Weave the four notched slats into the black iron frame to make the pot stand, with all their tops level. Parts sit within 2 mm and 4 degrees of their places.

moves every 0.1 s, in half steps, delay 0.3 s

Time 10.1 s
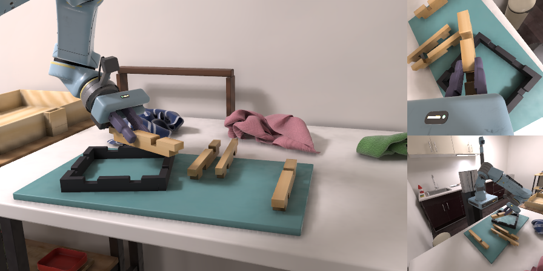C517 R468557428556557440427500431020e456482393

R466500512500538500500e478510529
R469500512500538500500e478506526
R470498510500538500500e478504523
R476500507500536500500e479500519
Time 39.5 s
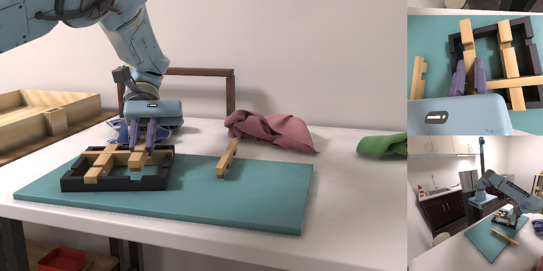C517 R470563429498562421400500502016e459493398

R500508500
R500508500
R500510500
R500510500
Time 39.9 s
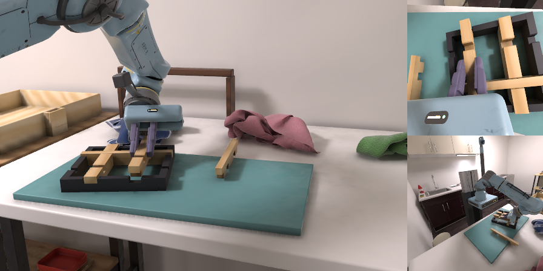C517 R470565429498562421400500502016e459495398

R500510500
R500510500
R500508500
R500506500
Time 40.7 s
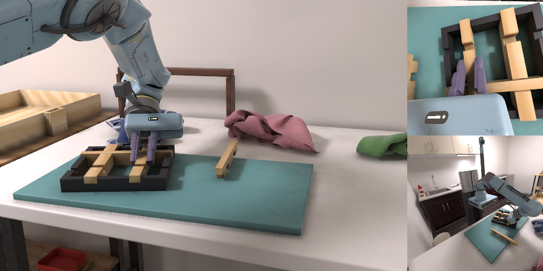C517 R470569429498562421400500502016e460497399

R500502500500500500508
hold
hold
R500492500
R497480500
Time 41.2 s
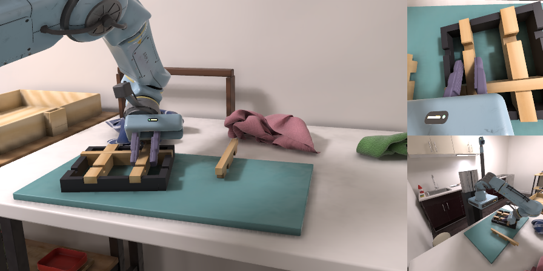C517 R470569429498562421400500502025e460498399

R497470500
R497462500
R500460500500498500500
R503468500500494500500e493478496
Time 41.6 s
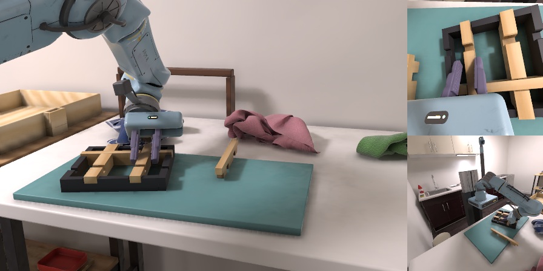C517 R470566429498562421400500502025e459495399

R506482500500486500500
R508490500500476500500
R510494501500468500500
R513498501500464500500
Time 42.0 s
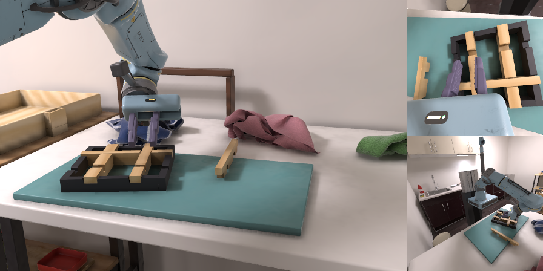C517 R471559428503562421400500497025e457489398

R516500501500462500500
R517500503500462500500e500488492
R518500504500462500500
R521500504500462500500
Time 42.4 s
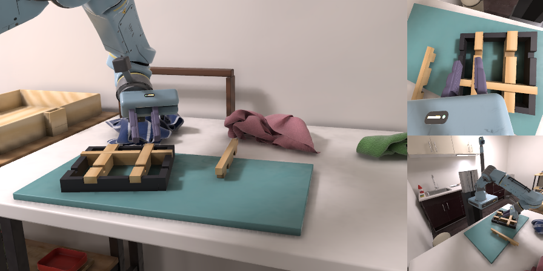C517 R473558429520562424403500474025e455485397

R521500504500462500500
R524500504500464500500
R526500505500462500500e511488480
R526500505500462500500
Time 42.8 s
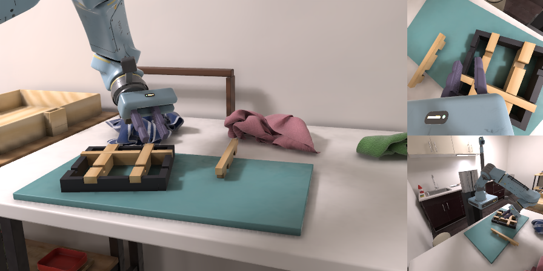C517 R477558430542561433415500447025e455482395

R528502505500464500500
R530500507500462500500
R530500507501462501500
R528500505501462501500
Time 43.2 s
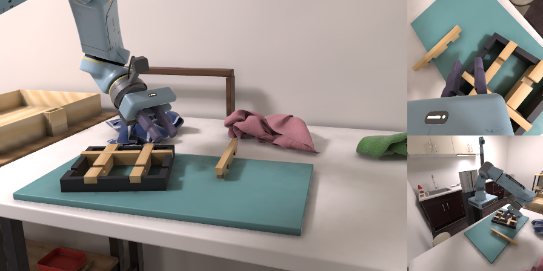C517 R483558431559561447433500425025e457479391

R528500505500462500500e518492467
R527500507500462500500
R528500508500462500500
R526500508501462499500
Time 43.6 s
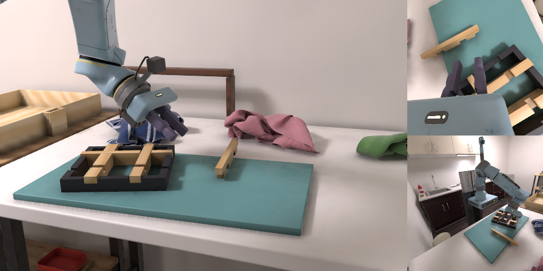C517 R489558432571562467458500409025e459476384

R526502508500462500500
R527500507500462500500e522496457
R526500508501462501500e525500454
R526500508501464501500e522498454
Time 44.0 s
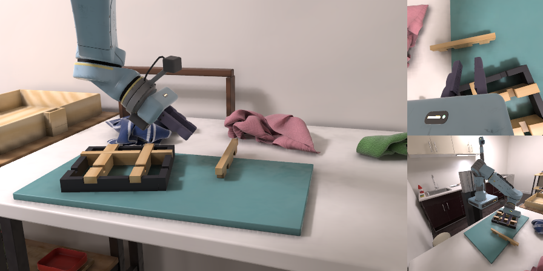C517 R495558434578561489486500401025e463474377

R524500507500464500500e521500456
R524500507500462500500
R524500507500462500500
R523502508500462500500
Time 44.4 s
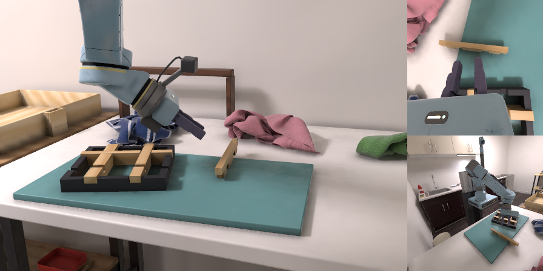C517 R501558436578562511514500401025e467474367

R523502508501462501500
R523500505501462501500e525516446
R521500507500462500500e525518446
R518502507500462500500
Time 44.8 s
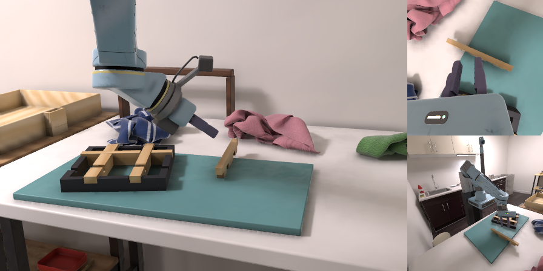C517 R506558437572562533542499409025e472474357

R516500507501462501500
R514500505501462501500
R511500505500462500500
R509500506500462500500
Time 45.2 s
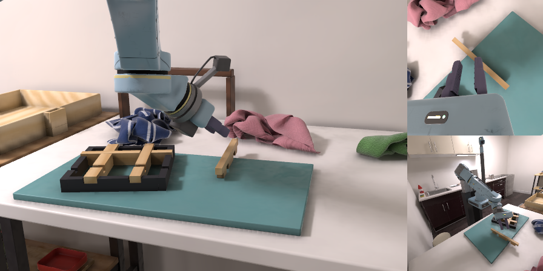C517 R510558439559562552566500425025e476478346

R507500504500462500500
R506500503501462501500
R501500504501464501500
R501502504500466500500
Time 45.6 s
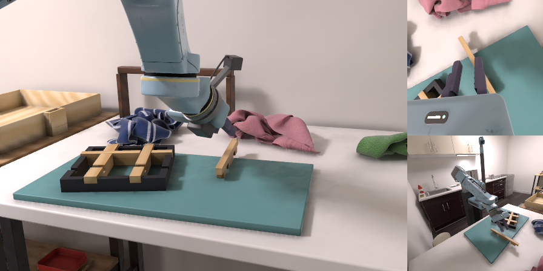C517 R512558440542562566585499447025e478480340

R501502501500474500500
R500502500500484500500
R499502501500492500500
hold
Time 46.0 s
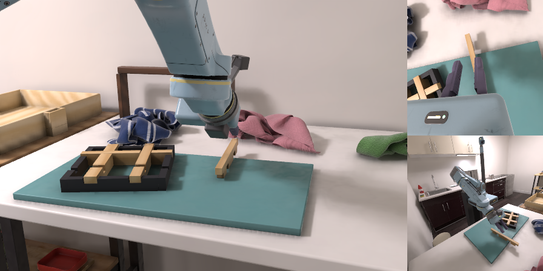C517 R513558440523562575596500471025e478480340

R500500500
hold
hold
R500508500501500499500
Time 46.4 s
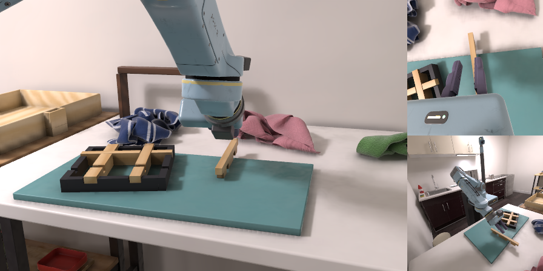C517 R513558440519562576597500476025e478480340

R500516500
R501528501
R500534500
R501536499
R501530499
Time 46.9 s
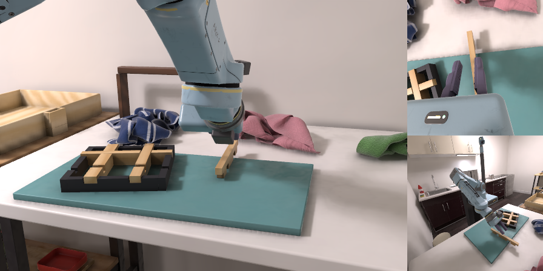C517 R513562440519561577597499476025e480484339

R500520500
R500512500e510524490
Re506514491
hold
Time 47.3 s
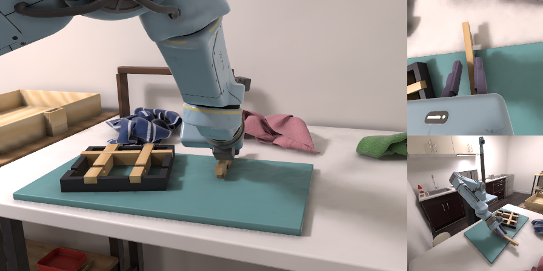C517 R513568440519561577597499476025e483490338

hold
hold
R500500500501500499475
hold
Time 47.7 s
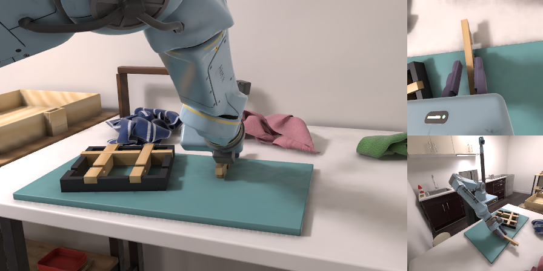C517 R513569440519561577597499476025e484492337

hold
hold
hold
hold
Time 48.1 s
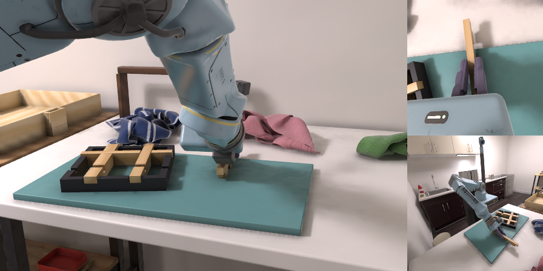C517 R513569440520561577597499476011e484493336

R500496500
R500488500
R500480500
R500476500
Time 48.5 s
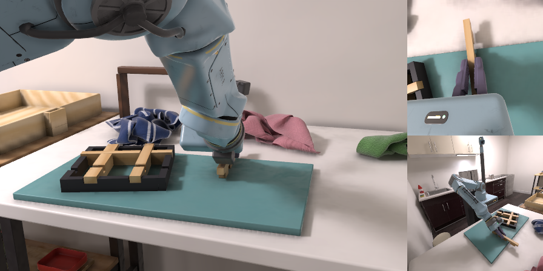C517 R513568440520561577597499476010e484493336

R497470500499498501500
R494464500500494500500
R492464500500486500500
R489470497501476501500e479462516
